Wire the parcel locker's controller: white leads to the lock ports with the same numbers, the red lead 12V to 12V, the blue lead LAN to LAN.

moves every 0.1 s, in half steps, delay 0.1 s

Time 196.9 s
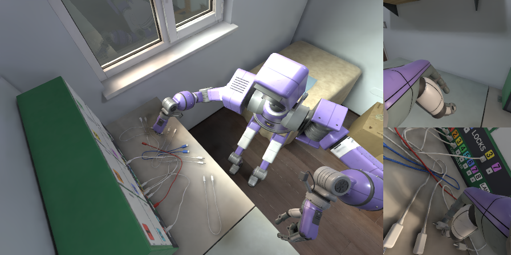C557 R434746402475596515449500414000t511536624i518556626m507544563r490542556e511725459 L563675263440579490509519598013t515473624i515433625m506456574r490460566e665672288

R498500501494502492500t506517495i501483493
R496502502491504487500t505514496i499485494
R496502502488504481500t505512497i498487495
R495504503486504476500t505511497i499489496
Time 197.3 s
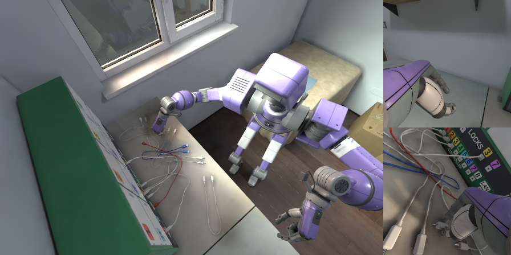C557 R434747402482598511448500415001t512535625i517556626m507545562r489543556e510724459 L563675263440579490509519598013t515473624i515433625m506456574r490460566e665672288

R493504504484506472500i502490497
R494504505481506472500t503511497i501491497m500500501
R494504505480506470500i501492497r500499501
R494506505480506470500t502510497m500499502
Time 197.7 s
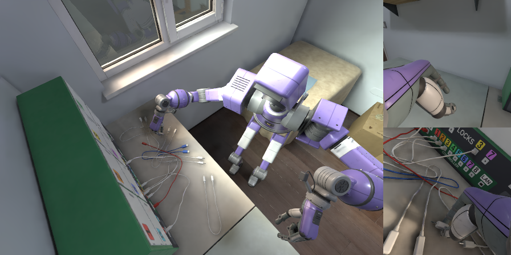C557 R434747403502600498444500417001t513534625i516557626m507545563r489543556e506723457 L563675263440579490509519598013t515473624i515433625m506456574r490460566e665672288

R496506505480506470500r500499502
R496506505478508471500
R496506505478508471500t502509498m500500501
R496508505478506471500t502509498
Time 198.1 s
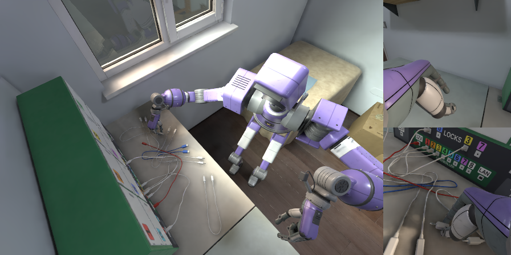C557 R434747403525595481440500420001t512535625i516557626m507544564r490542558e502721453 L563675263440579490509519598013t515473624i515433625m506456574r490460566e665672288

R496508505478506471500t502508498m500500501r500500501
R496510505478506471500
R497510504478506471500
R499512503477506473500
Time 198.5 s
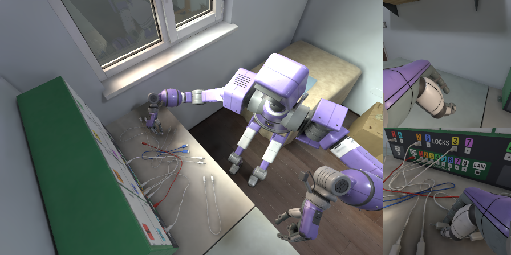C557 R433747403543583465436500423001t512535625i516557626m507544565r490542558e497720450 L563675263440579490509519598013t515473624i515433625m506456574r490460566e665672288

R499512503477506473500
R499512503481506476500
R499512503484506481500
R501510502488504486500t500508498m500500501
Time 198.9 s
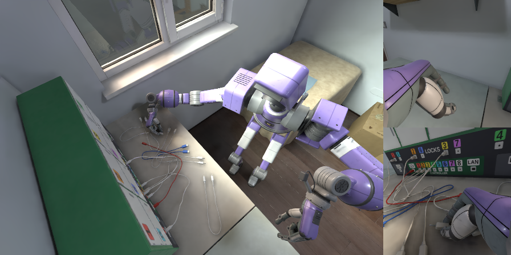C557 R433747404553571453434500425001t513535625i516558626m507544565r490542558e495719447 L563675263440579490509519598013t515473624i515433625m506456574r490460566e665672288

R502510499492502488500
R502508499
hold
R502508499500500500500
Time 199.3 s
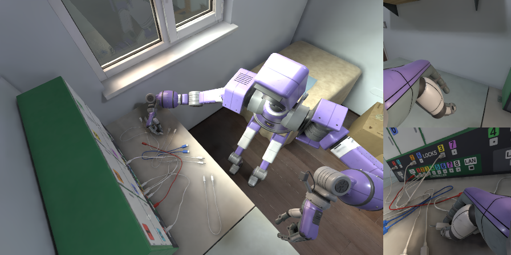C557 R433747404556564448432500426001t513535625i516558626m507544566r490542558e493718445 L563675263440579490509519598013t515473624i515433625m506456574r490460566e665672288

hold
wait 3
R503496501502502499500
R503480501502504499500t500513496i503486495
R498460501500512500500t502519493i504480492m500500499
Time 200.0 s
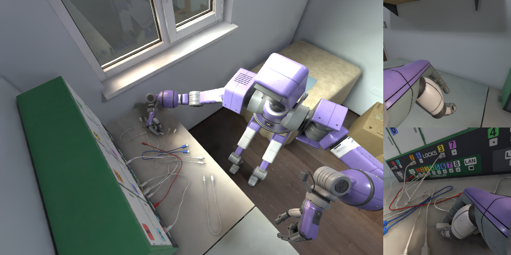C557 R433746404556565448432500427001t511535625i516557626m507544566r490542558e494718446 L563675263440579490509519598013t515473624i515433625m506456574r490460566e665672288

R496446502501520502500m500500498r500500499
R493440504504528503500t504520493r500501498
R489440505504532503500m500501498e526516516
R483444506504536503500t509519493i497482492
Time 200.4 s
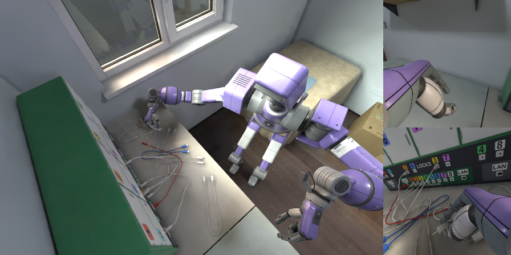C557 R431733404544567440419500441000t507539623i522554626m507545564r490543557e500721451 L563675263440579490509519598013t515473624i515433625m506456574r490460566e665672288

R478450505504536503500t510519493i497481491r500500499
R471460506504536503500t510518494m500500499
R467466506505536502500
R463474503505536502500
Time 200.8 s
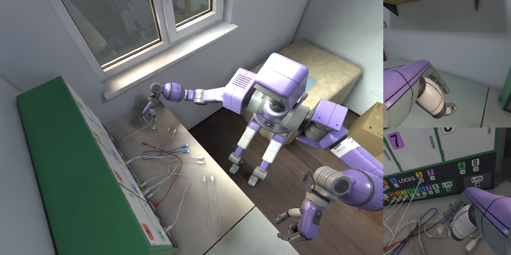C557 R425724405526569433406500465000t506539623i522554626m507545563r490543556e502722453 L563675263440579490509519598013t515473624i515433625m506456574r490460566e665672288

R461480502505536502500
R461486502505536502500
R461486502505536502500
R461490502505536502500
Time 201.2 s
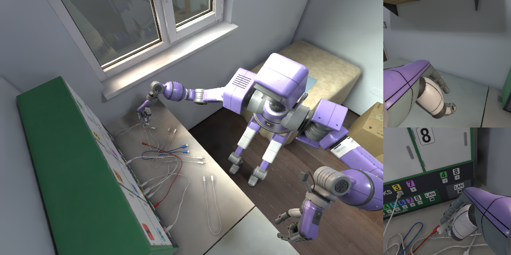C557 R416721405507572431400501490000t506539623i522554626m507545563r490543556e501721453 L563675263440579490509519598013t515473624i515433625m506456574r490460566e665672288

R461490502505536502500
R462494499505536502500
R460494500506536499500
R458494501506538499500
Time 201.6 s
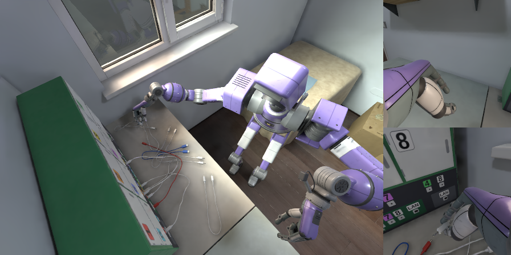C557 R408719406491575434401500513000t506539623i522554626m507545563r490543556e500721452 L563675263440579490509519598013t515473624i515433625m506456574r490460566e665672288

R460494500506536499500
R459496498504536500500
R456496498504536500500
R455498496505536497500
